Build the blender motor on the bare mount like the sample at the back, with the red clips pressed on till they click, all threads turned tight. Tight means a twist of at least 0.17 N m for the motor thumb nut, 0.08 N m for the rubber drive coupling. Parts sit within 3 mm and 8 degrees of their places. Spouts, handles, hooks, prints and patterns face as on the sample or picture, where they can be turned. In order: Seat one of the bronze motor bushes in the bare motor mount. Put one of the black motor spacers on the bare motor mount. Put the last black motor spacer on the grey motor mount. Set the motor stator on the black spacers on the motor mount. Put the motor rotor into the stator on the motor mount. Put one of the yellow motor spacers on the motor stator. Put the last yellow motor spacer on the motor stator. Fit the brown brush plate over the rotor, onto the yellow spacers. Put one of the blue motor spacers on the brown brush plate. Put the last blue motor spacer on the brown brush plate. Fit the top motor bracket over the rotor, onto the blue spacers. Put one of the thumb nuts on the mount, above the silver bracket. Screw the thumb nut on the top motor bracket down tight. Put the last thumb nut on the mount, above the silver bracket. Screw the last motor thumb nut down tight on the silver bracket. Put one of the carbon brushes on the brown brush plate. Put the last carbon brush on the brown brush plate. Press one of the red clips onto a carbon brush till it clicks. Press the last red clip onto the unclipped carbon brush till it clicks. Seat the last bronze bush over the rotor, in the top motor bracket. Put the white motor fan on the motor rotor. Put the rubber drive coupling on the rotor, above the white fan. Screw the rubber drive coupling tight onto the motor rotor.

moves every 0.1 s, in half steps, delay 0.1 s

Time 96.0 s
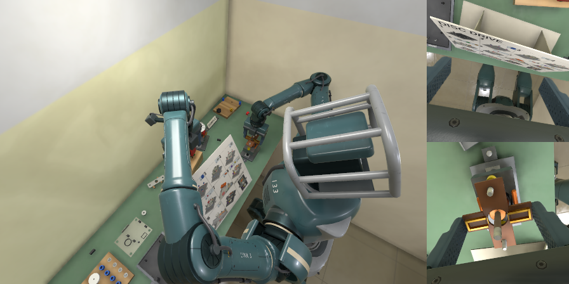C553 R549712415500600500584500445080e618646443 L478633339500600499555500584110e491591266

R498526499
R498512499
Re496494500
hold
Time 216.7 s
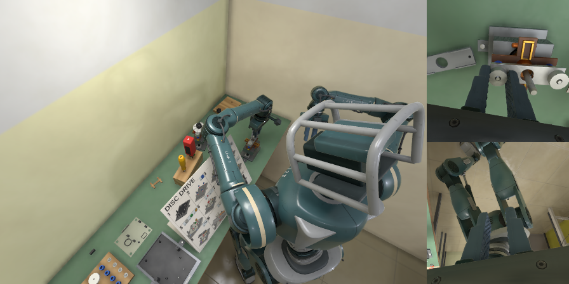C553 R611691399497587450600500494020e681646394 L555708421500600500418500442021e500639372

L500500500500610500500
L500500500500610500500
L500500500499608502500
L500500500499608502500
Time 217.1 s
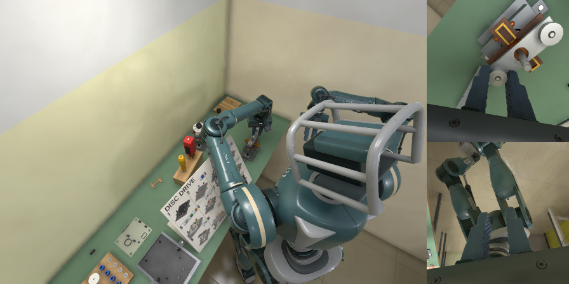C553 R611691399497587450600500494020e681646394 L555708421500600500402500520021e499642372

L500500500500608500500
L500500500500608500500
L500500500500608500500
L500500500500610500500
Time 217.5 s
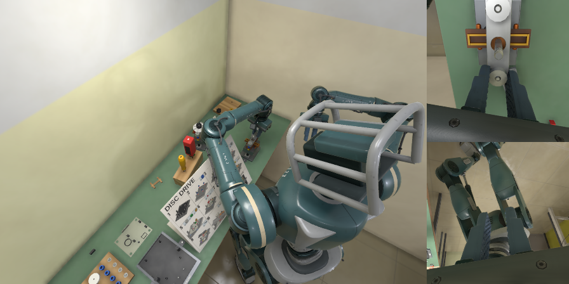C553 R611691399497587450600500494020e681646394 L555708421500600499448500585021e498644372

L500500500500608500500
L500500500500608500500
L500500500500610500500
L500500500500610500500e500500500
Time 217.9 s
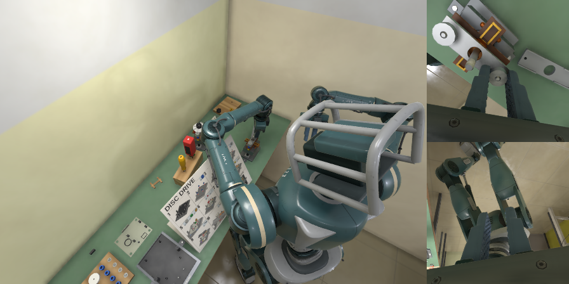C553 R611691399497587450600500494020e681646394 L555708421500600500526500597021e498646372

L500500500500610500500
L500500500500610500500
L500500500499610502500
L500500500499610502500
